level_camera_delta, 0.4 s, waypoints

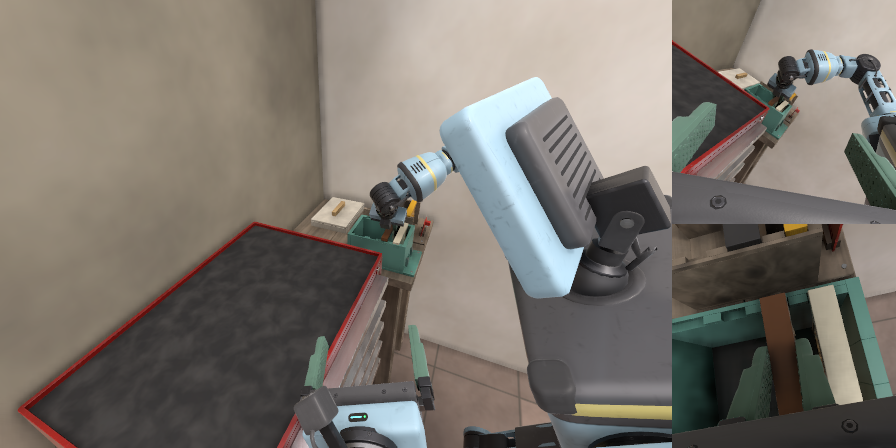R 183 592 915, 23 82 52, 92 0 -40, 21. L 33 340 251, 11 7 99, 96 -28 -8, 110. Base. Camera 1523, -1 53 85, 100 2 0

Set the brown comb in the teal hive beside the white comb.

R500505501501501500479 B500500500
